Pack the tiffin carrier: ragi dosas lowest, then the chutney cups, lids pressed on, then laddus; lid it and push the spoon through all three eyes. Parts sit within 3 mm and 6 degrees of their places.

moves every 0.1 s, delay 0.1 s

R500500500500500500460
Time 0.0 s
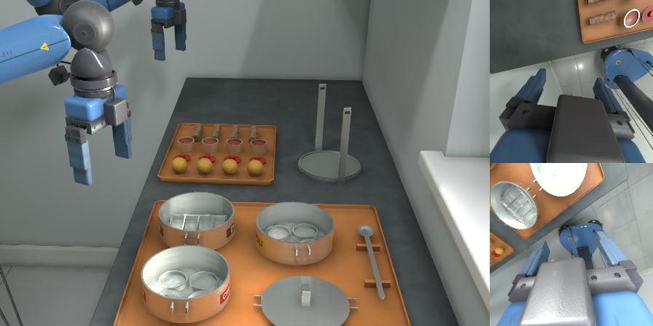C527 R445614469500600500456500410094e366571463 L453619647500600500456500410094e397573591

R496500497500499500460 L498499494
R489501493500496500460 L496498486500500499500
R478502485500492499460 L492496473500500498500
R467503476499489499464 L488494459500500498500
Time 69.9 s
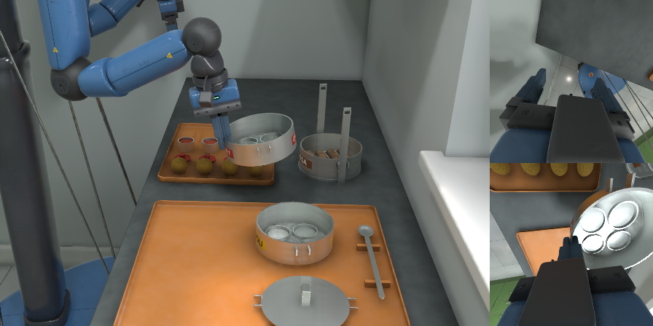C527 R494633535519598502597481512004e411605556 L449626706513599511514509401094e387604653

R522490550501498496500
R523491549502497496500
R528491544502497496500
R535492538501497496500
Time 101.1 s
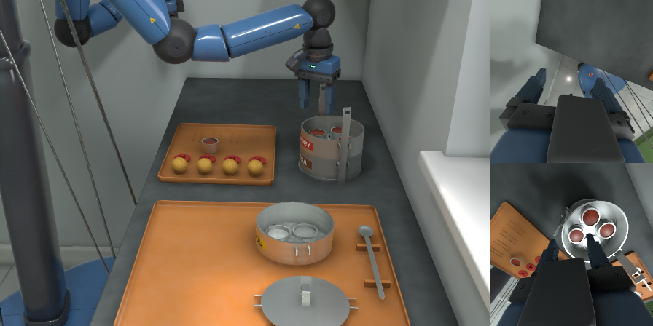C527 R543635585505600507583499444056e465587566 L449626706513599511514509401094e387604653

R446515504495500504500
R446515506495500504500
R447514508495500504500
R447514510495500504500
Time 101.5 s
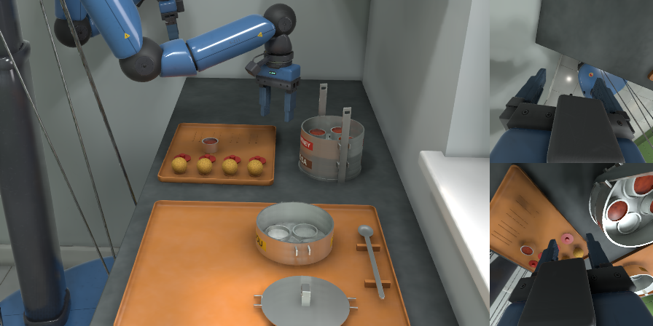C527 R519641588500600499583500445056e447598566 L449626706513599511514509401094e387604653

R448514512495500504500
R448514512495500504500
R449514512495500504500
R452514511495500503500
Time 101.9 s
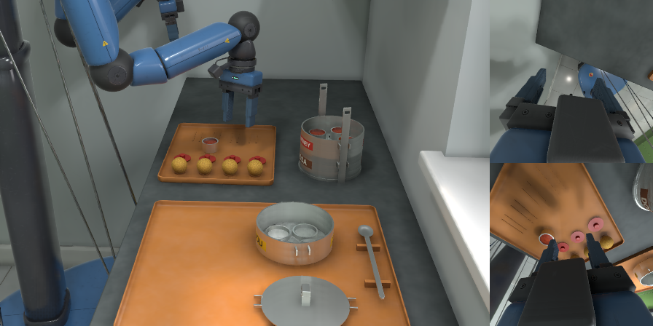C527 R496647593494599491583500444056e430603565 L449626706513599511514509401094e387604653

R457513510496500503500
R472513507498500503500
R487513503499500502500
R496508501
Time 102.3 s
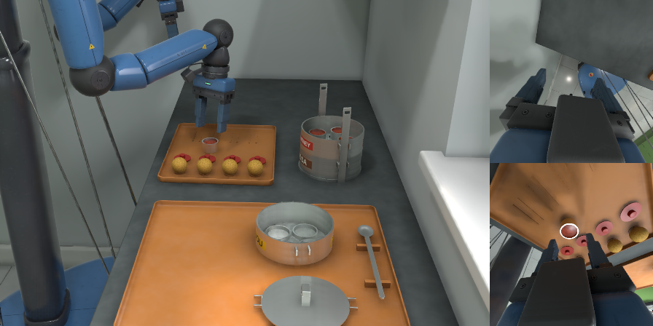C527 R481653597491599486583500445056e420604562 L449626706513598511514509401094e387604653

hold
hold
hold
hold
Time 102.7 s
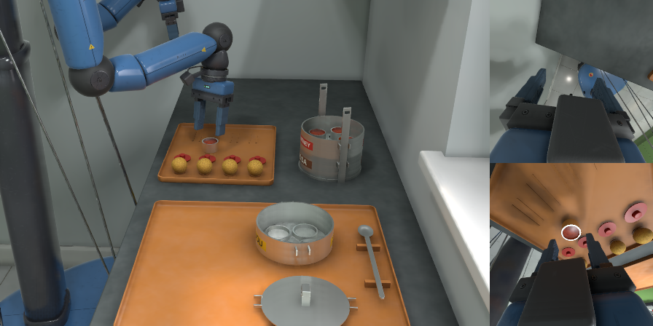C527 R480654597490599486583500445056e420604561 L450626706513599511514509401094e387604653

R500505500
R500512499
R500517499
R501519500
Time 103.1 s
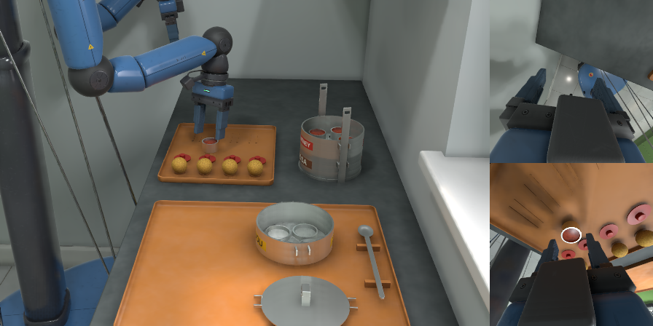C527 R480658597490599486583500445056e420604561 L449626706513599511514509401094e387604653

R500516500
R500511500
hold
hold
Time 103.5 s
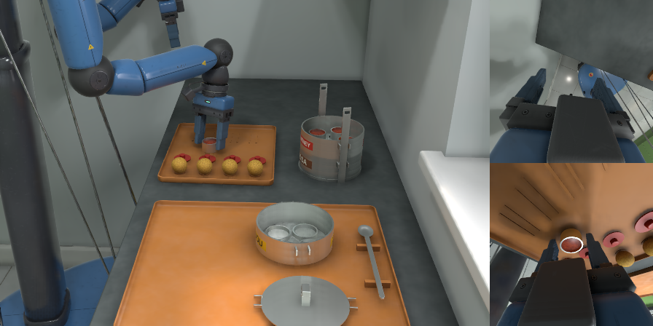C527 R480664597490598486583500445056e420604561 L449626706513599511514509401094e387604653

R500500500500499500482
hold
hold
R500499500
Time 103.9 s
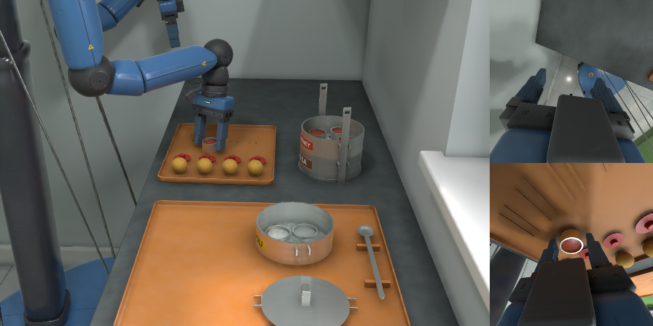C527 R480664597490598486584500445056e420604561 L449626706513599511514509401094e387604653

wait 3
R500500500500500500496
hold
hold
R501491499
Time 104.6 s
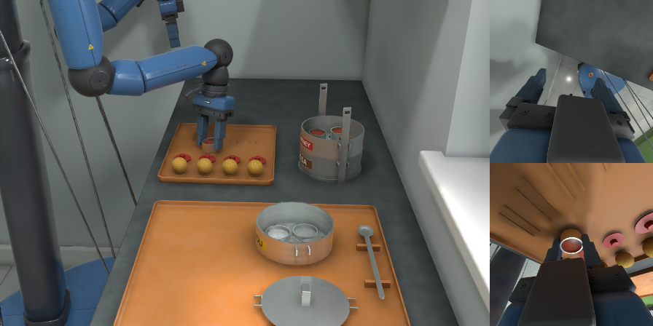C527 R480664597490598486584500445041e420604561 L449626706513599511514509401094e387604653

R505482498
R518476493
R532473488
R540474485500500499500
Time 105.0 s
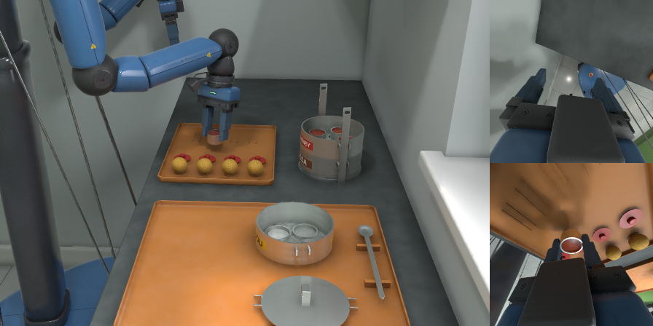C527 R486656595490599486584500445041e422604562 L449626706513598511514509401094e387604653

R543476483
R544477482500500498500
R544477483500500497500
R544478483500500497500
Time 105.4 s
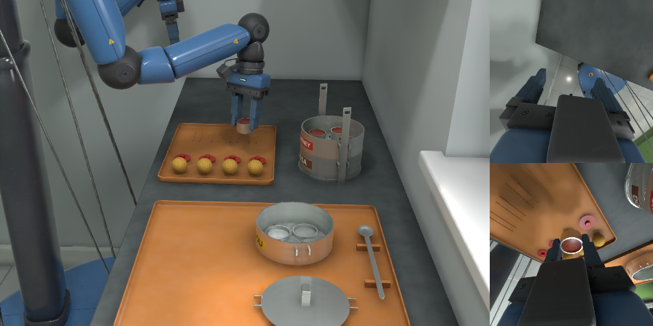C527 R505646587492599487584499445041e435602566 L450626706513599511514509401094e387604653

R544478483
R544477483500500498500
R544477483
R544477483500500500500
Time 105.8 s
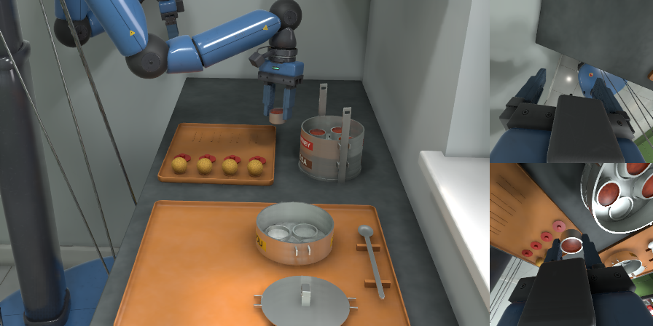C527 R524636579495599487584497445041e450596567 L449626706513598511514509401094e387604653

R543478483499500501500
R540479483499500502500
R535481485499500503500
R525485490
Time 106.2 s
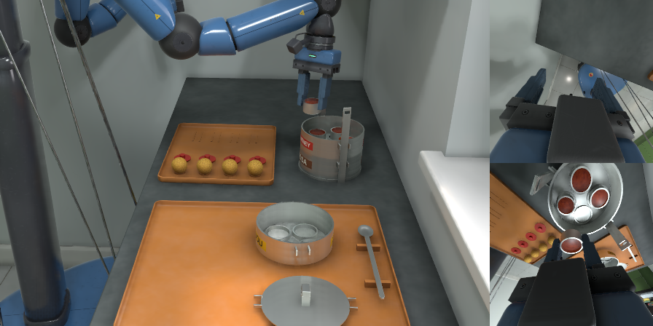C527 R543626572492599486584499445041e468585567 L450626706513598511514509401094e387604653

R515491494
R507496497500500500500
hold
hold
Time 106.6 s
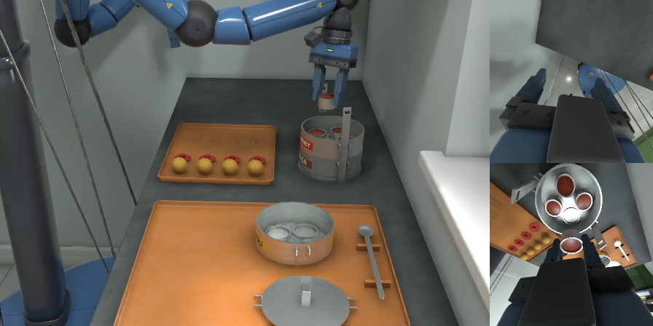C527 R549623569490598486584500445041e476578566 L450626706513599511514509401094e387604653

hold
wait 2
R499502500 L500502500
R499508500e500509500 L500509500e500509500
R500515500e500517500 L499516500e501518501
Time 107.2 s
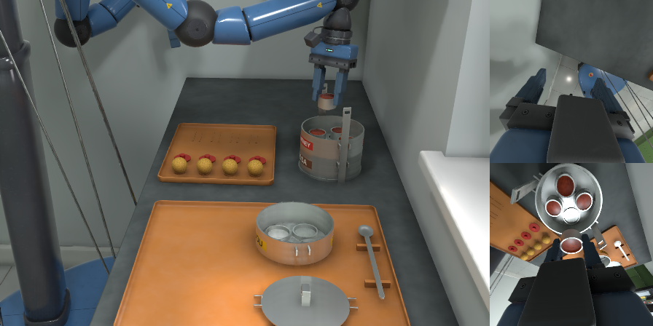C527 R549624569491598486584500445041e476578566 L450626706513598511514509401094e386604653

R500519500e501521500 L499519500e501522501
R501516500e500517500 L501516500e501518501
R500509500e500510500 L501509500e501510501
hold
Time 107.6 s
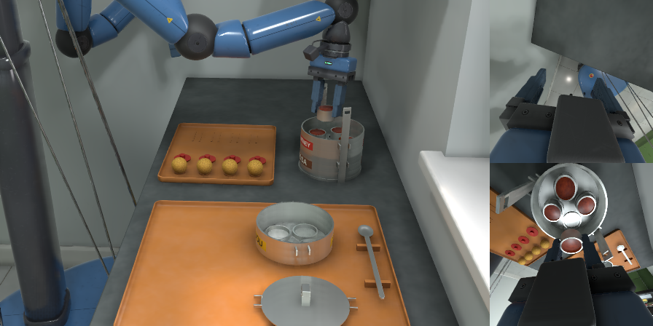C527 R549631569490598486584500445041e476586566 L450634706513599511514509401094e387612653

hold
hold
hold
hold
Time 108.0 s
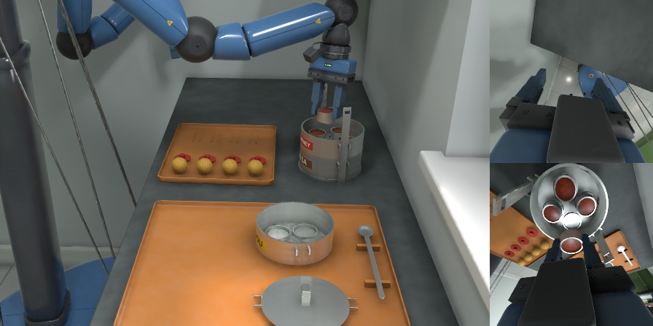C527 R549632569491599486584500445041e476587566 L450634706513599511514509401094e387612654

hold
hold
hold
hold
hold
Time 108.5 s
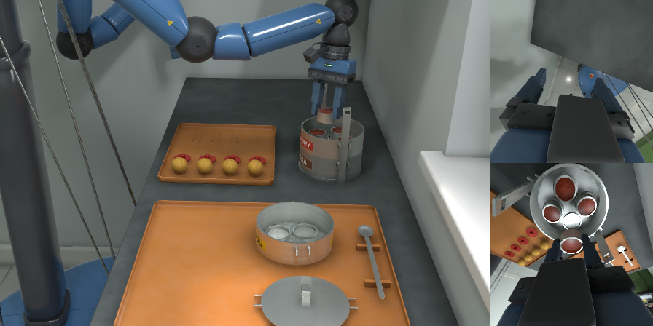C527 R549632569491598486584500445041e476587566 L450634706513599511514509401094e387612654

R500507498
R500515496
R500523496
R500528496
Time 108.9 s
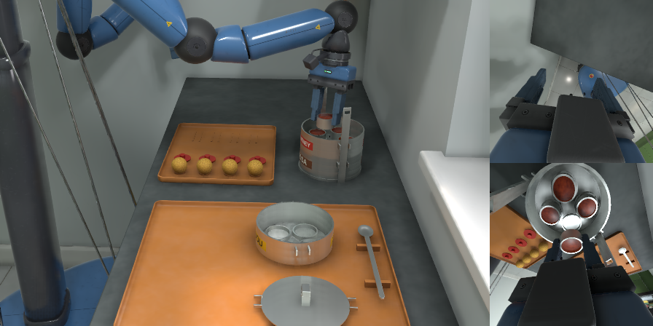C527 R549636568490598486584500445041e476587565 L450634706513599511514509401094e387612654

R500529498
R500525500
R500517500
R500511500500500500510
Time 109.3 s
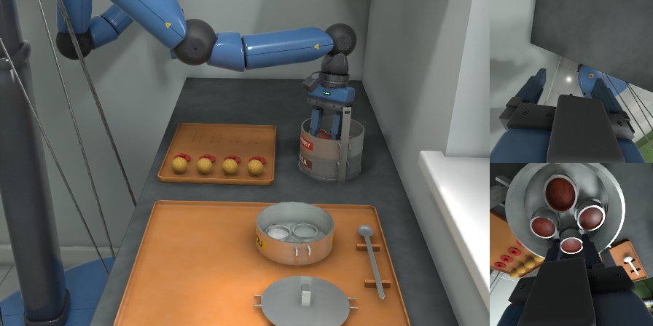C527 R549648567490598485584500445041e475588565 L450634706513599511514509401094e387612654

R500505500500500500505
hold
hold
hold
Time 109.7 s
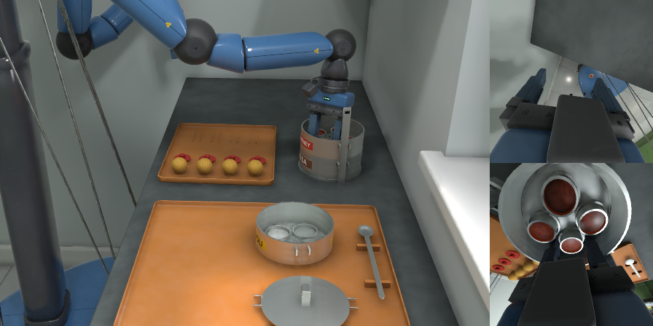C527 R549651567490598485584500445051e475587565 L450634706513599511514509401094e387612654

hold
hold
hold
R500491500
R500479500500500499500
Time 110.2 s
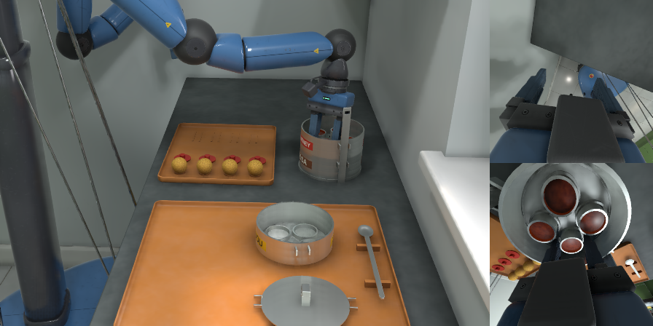C527 R549650567490598485584500445046e475587565 L450635706513599511514509401094e387612654

R500465500500503498500
R498457501501506497482
R488467503503510494500
R475484505504514491500
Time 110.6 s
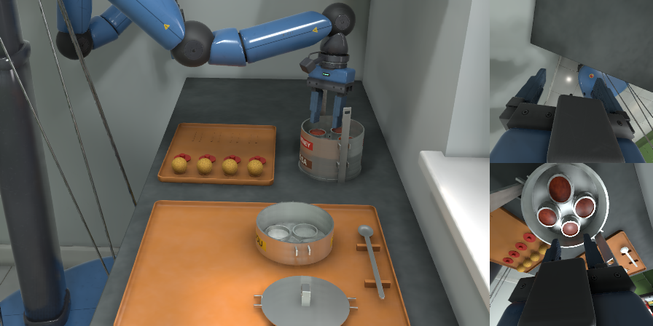C527 R548634568494599487580497440046e474589565 L450634706513599511514509401094e387612654

R463500507505515491500
R454510508505515492500
R450514509505516494500
R449514510505516496500
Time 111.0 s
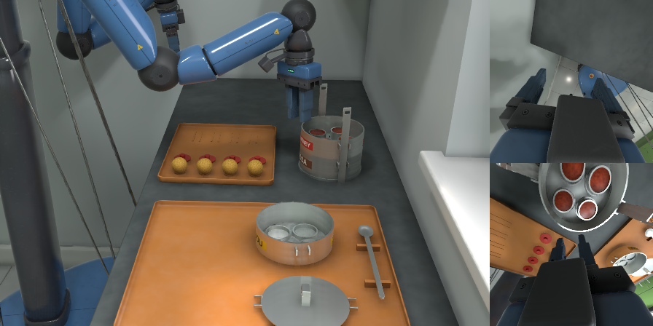C527 R531635571506600494563492423028e457602563 L450634706513599511514509401094e387612654

R449514510505516498500
R449514509504516500500
R448514509504516502500
R448514509504516503500
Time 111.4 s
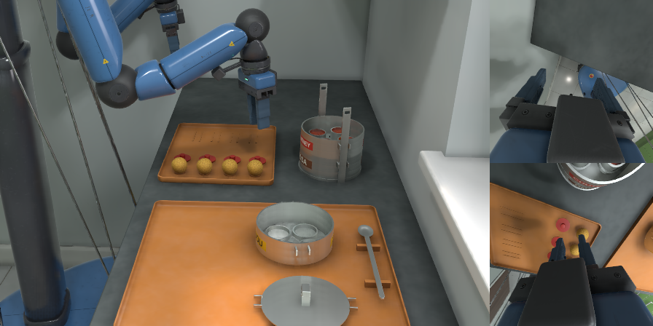C527 R509641576508600499542496409028e434611561 L450634706513599511514509401094e387612654

R448514508502516503500
R448514508501516504500
R448513508501516504500
R449513508500516504500
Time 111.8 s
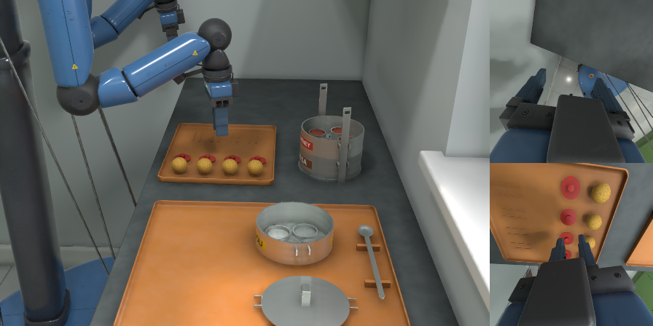C527 R485647580504600501518500402028e414614557 L450634706513599511514509401094e387612654

R452513507500515503500
R458513506500513502500
R472514504500509501500
R488513502500505501500
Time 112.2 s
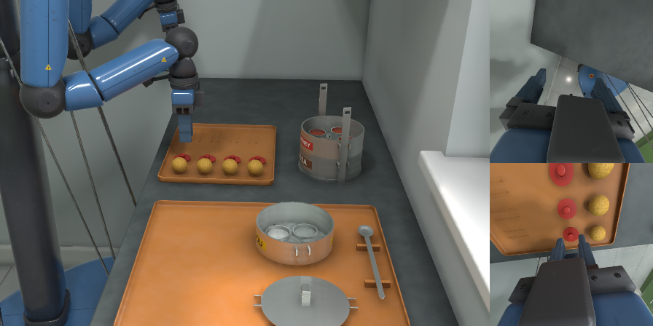C527 R466653583500600500497500400028e397612549 L449634706513599511514509401094e387612654

R496508501 L500500500
hold
hold
hold
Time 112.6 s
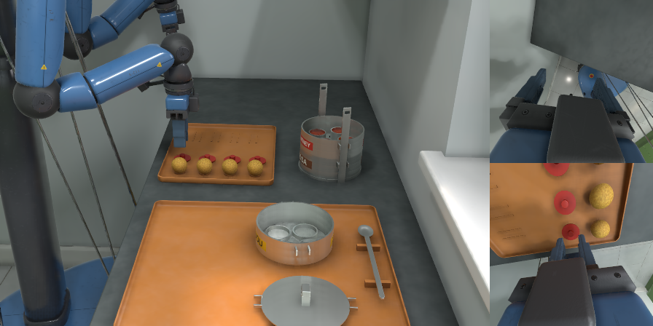C527 R464656583500600500494500400028e394611547 L450635706513599511514509401094e387612653

hold
R501505500
R501512501
R501517501500500499500
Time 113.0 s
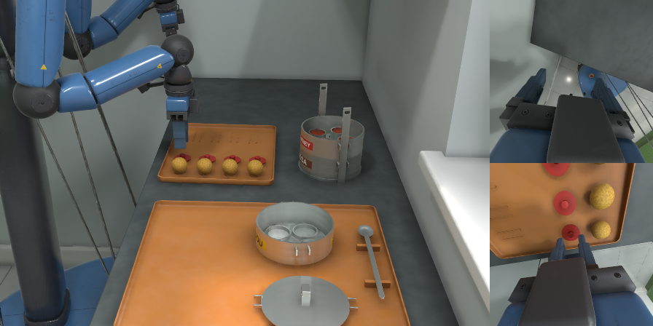C527 R464658583500600500495500400028e394611547 L449634706513598511514509401094e387612653

R500519500
R500516500
R500511500
R500505500
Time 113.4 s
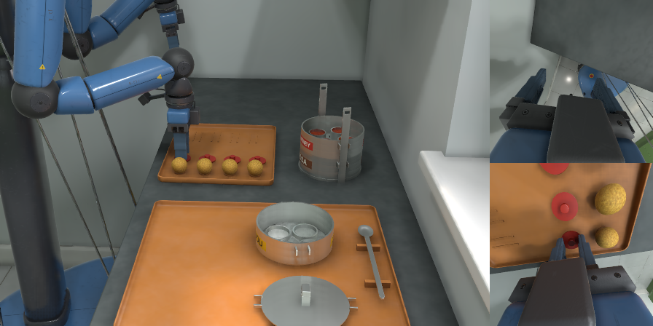C527 R464665583500600500494500400028e393611546 L449634706513599511514509401094e387612653

hold
hold
R500500500500500500482
hold
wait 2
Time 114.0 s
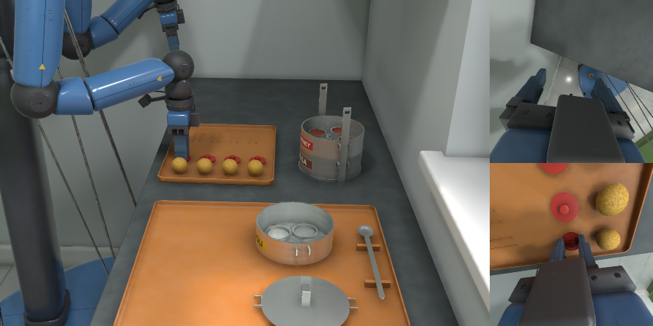C527 R464666583500600500495500400028e393611546 L449634706513599511514509401094e387612653

hold
R500500500500500500496
hold
R500500500500500500496
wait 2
R502492500
R506483500
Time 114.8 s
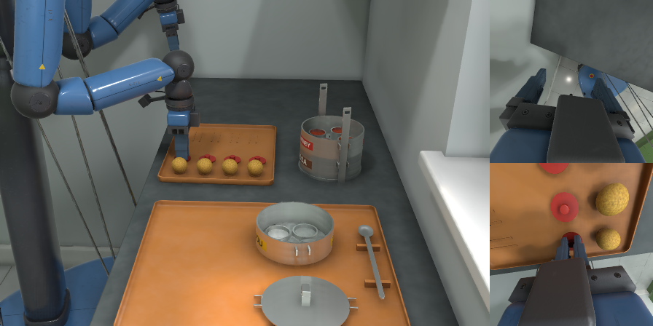C527 R464666583500600500495500400013e393611546 L449634706513599511514509401094e387612653

R519478500
R533477501
R542478501
R546481501
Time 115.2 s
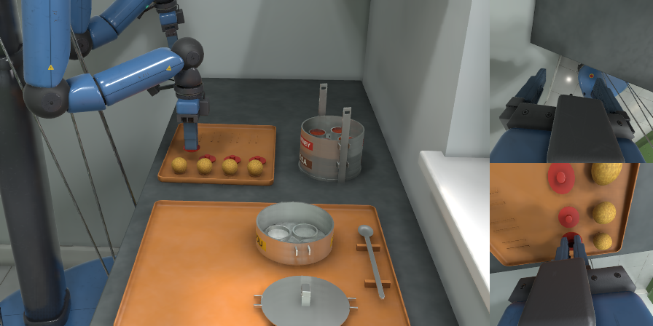C527 R472657583500600500495500400013e401613551 L449634706513598511514509401094e387612653

R548483501
R548483501500500499500
R547483501501500498500
R547483501501500497500
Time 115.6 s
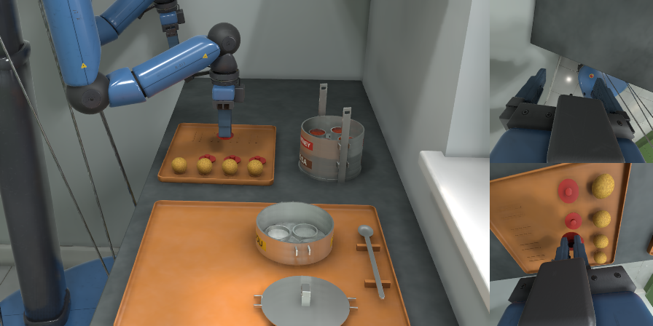C527 R493649584500600500495500400013e421613559 L450635706513599511514509401094e387612653

R547483501
R547483501500500498500
R547483502
R547483501499500500500
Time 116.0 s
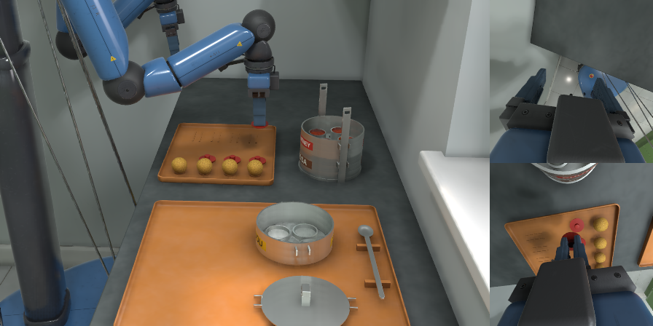C527 R514642584503600501495501400013e440609564 L449634706513598511514509401094e387612653

R548486501499500501500
R549491501500500502500
R549495501
R549498501500500500500
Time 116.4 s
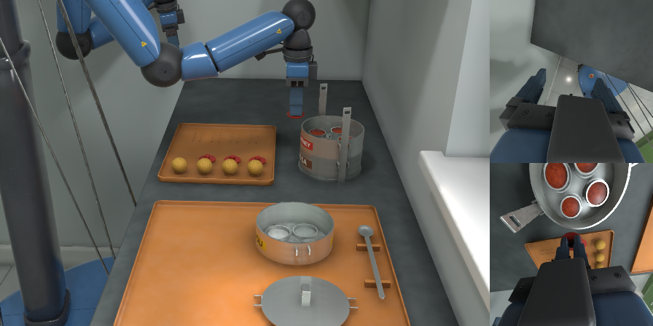C527 R536636584501600500495500400013e460599567 L449634706513598511514509401094e387612653

R546500501
R540501501500500500500
R527504500
R513506500
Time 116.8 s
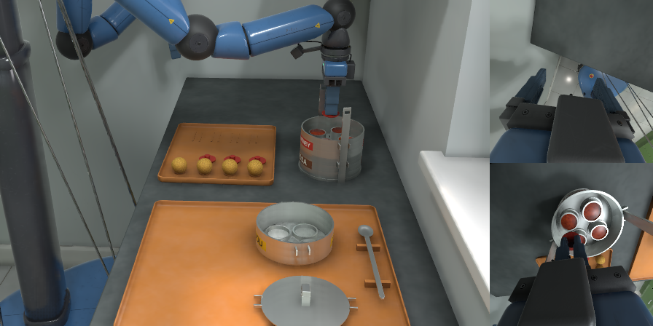C527 R556636584499600500495500400013e478584569 L450635706513598511514509401094e387612653

R504505501
hold
R499500500
hold
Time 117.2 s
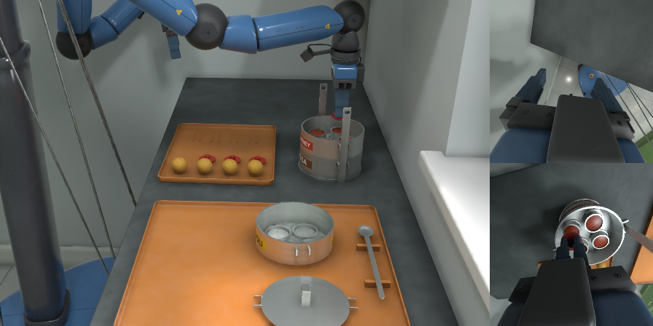C527 R560637584500600500495500400013e481580569 L449634706513599511514509401094e387612653

hold
hold
R500505500
R500510500
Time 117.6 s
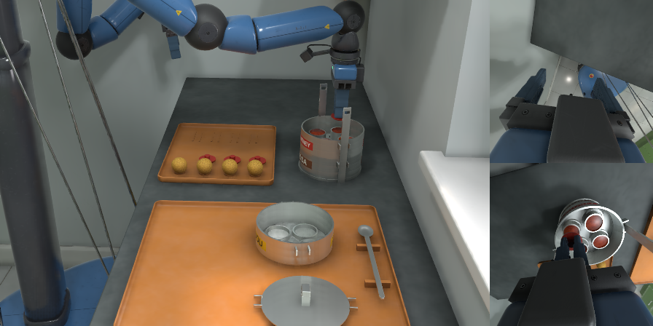C527 R560638584500600500495500400013e481581569 L450635706513599511514509401094e387612653

R500514500
R499516500
R500513500
R500509500500500499510
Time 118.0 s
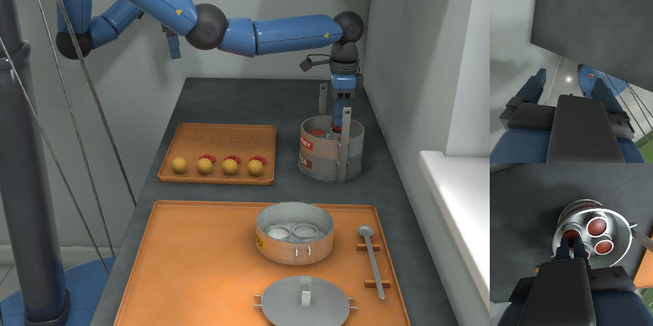C527 R559644584500600500495500400013e481580569 L449635706513599511514509401094e387612653

R500504500500500500506
hold
hold
hold
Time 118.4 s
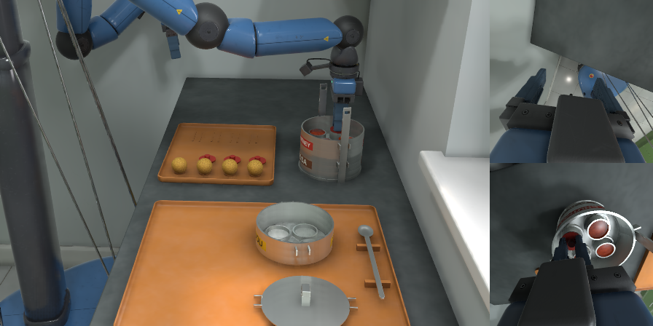C527 R560646584500600500495500400022e482580569 L449634706513599511514509401094e387612653

hold
hold
hold
R500504499
R500508499
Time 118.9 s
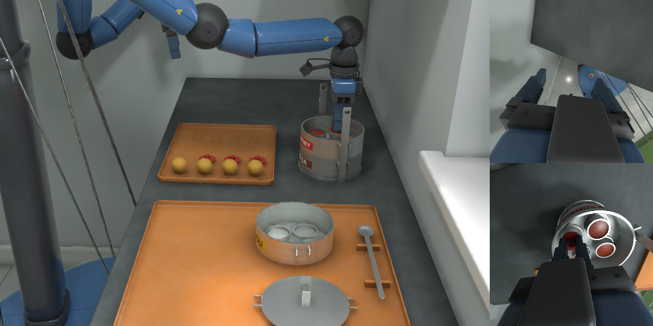C527 R560646584500600500495500400019e482580569 L449634706513599511514509401094e387612653

R499510499
R499514499
R499517499
R500518499
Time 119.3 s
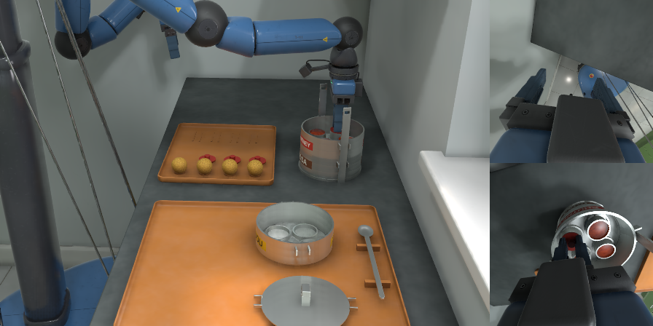C527 R560647584501600500495500400019e482579569 L449634706514598511514509401094e387612653

R500519499
hold
hold
R499508499
